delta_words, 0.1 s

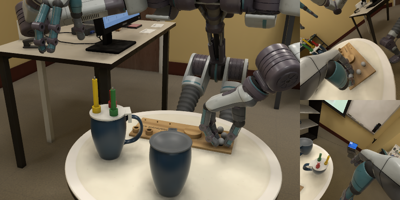R -219 194 846, 0 100 0, -38 0 -93, 119, tips 21 -13 152, 30 130 154, 6 130 155. L 194 445 773, 0 100 0, 91 0 -42, 11, tips 21 -40 154, 34 -73 155, 9 -69 155. Camera 474, 0 40 92, 100 -1 0

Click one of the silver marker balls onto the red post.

R right 0 L left 1 up 7 close 11t501489496i499504498m499504497
